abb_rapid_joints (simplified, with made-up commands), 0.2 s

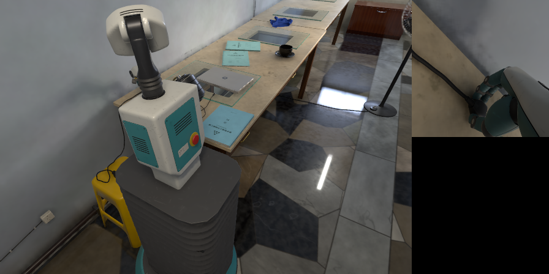R joints 57 27 46 9 -58 -17, 654 -551 799, -3 -31 -95, 99 -11 0, 23, tips 15 28 124, 24 64 125, 7 67 125, -10 40 61, -21 40 55. Torso joints 250. Base. Camera -428 447 1579, 41 -64 -65, -85 -52 -2
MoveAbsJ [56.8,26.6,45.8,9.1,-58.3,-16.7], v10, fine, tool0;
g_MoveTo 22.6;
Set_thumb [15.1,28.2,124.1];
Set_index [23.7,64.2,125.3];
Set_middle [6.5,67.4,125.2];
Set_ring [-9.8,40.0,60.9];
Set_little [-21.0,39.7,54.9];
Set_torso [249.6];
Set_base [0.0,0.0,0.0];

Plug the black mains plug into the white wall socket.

MoveAbsJ [56.8,26.5,45.9,9.0,-58.4,-16.6], v10, fine, tool0;
g_MoveTo 8.0;
Set_thumb [17.1,50.7,116.6];
Set_index [22.1,54.0,122.3];
Set_middle [6.1,56.7,121.2];
Set_ring [-9.9,40.1,58.9];
Set_little [-20.7,39.7,53.5];
Set_base [0.1,0.0,0.0];
